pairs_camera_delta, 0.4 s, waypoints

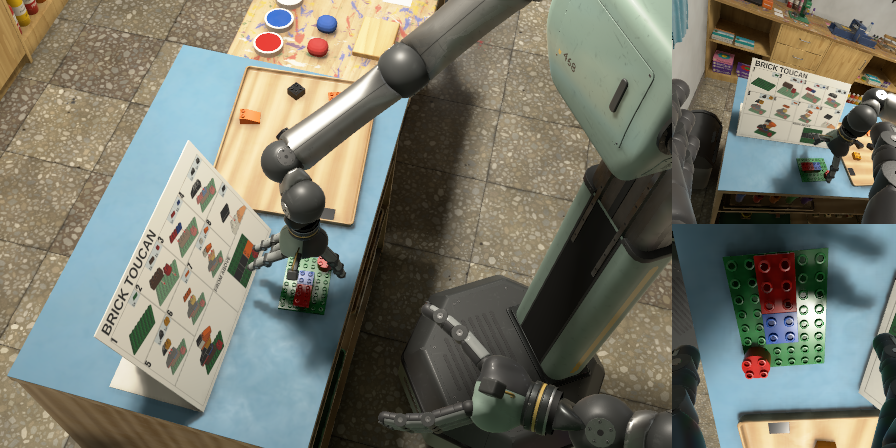R -63 86 1491, -3 54 84, -99 -14 5, 126, tips 0 -74 146, 23 102 129, 0 74 147, -23 100 131. L 101 183 951, -88 -22 41, 35 -90 26, 126, tips 0 76 145, 23 -74 147, 0 -74 147, -23 -74 147. Base. Camera 2166, 2 -53 -85

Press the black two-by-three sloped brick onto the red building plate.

R: position x=+3 y=-5 z=+4 rotation rx=-2.4 ry=+0.2 rz=+1.6 grip=-9 thumb thumb_x=+0 thumb_y=+8 thumb_z=+0 index index_x=+0 index_y=+0 index_z=+0 middle middle_x=+0 middle_y=-9 middle_z=+0 ring ring_x=+0 ring_y=+2 ring_z=-2 | L: position x=+0 y=+0 z=+0 rotation rx=-0.1 ry=+0.0 rz=+0.0 | base forward=+0 left=+0 turn_left=+0.0
